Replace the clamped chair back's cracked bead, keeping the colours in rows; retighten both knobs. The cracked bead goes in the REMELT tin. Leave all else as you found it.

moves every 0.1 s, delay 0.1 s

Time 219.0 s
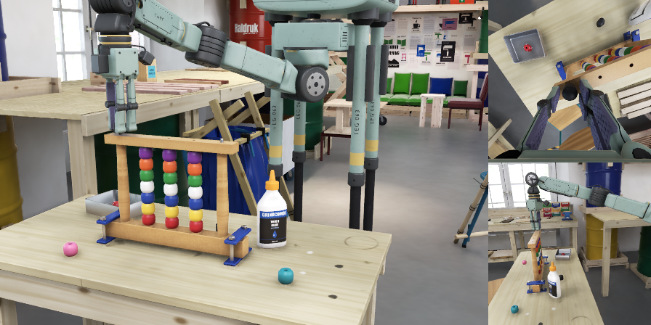C513 R437542515500600500580500440029e476505593

hold
hold
hold
hold
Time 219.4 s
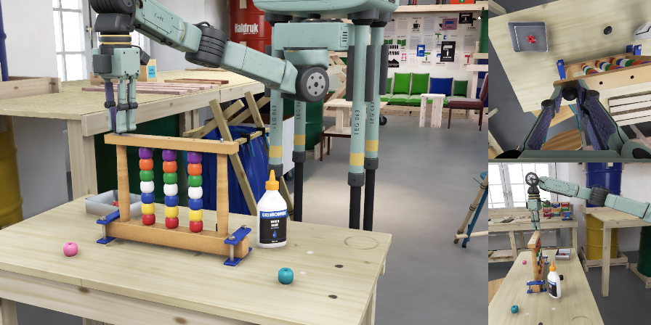C513 R437542515500600500582500443024e477505593

hold
R500500500500501500500
R500500500500518500500
R500500500500542500500
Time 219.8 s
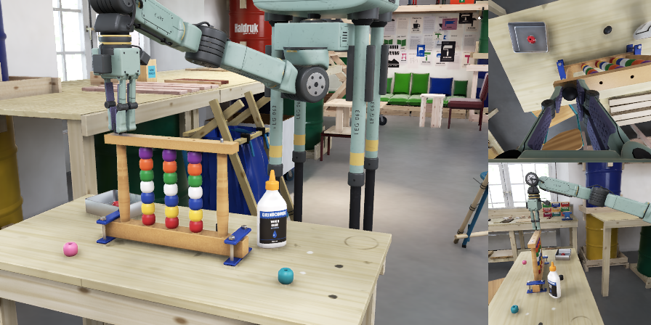C513 R437542515500600500577500436024e477505592

R500500500500557500500
R500500500500562500500
R500500500500561500500
R500500500500563500500
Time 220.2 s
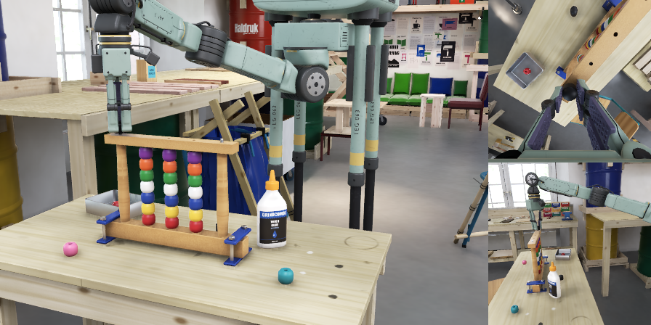C513 R437542515500600500503500400024e477505592

R500500500500562501500
R499500499500561501500
R499500499500562500500
R499500499500562500500
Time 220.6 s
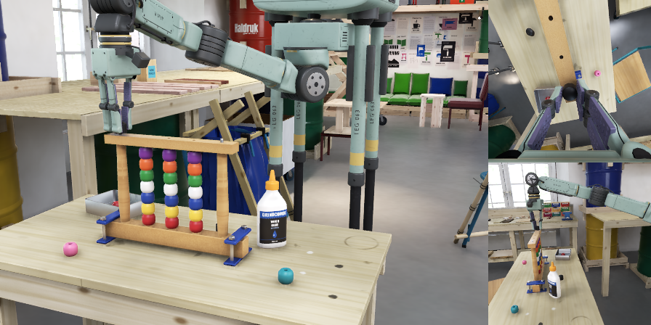C513 R437542515500600501423500436024e477505592

R499500499500562501500
R499500499500563501500
R499500499500562501500
R499500499500562501500e502495501
